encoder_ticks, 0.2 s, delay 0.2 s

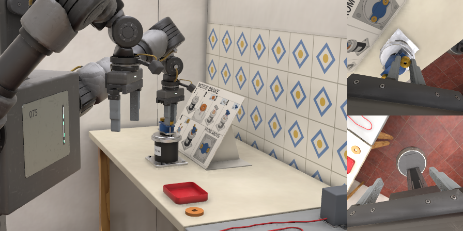R joints 138 -3 -84 108 -73 46 -149, 314 43 336, 0 0 -100, 0 -100 0, 110. L joints 131 47 86 76 68 33 -62, 194 798 170, 0 0 -100, -37 -93 0, 22. Torso joints 707. Camera 785 -1153 621, -28 94 -21, 96 29 1
3617,2018,1091,3281,1214,2567,350,110,3539,2583,3030,2907,2827,2421,1348,22,707

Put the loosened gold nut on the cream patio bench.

3617,2017,1090,3279,1214,2567,349,110,3587,2579,3061,2921,2752,2462,1637,11,707
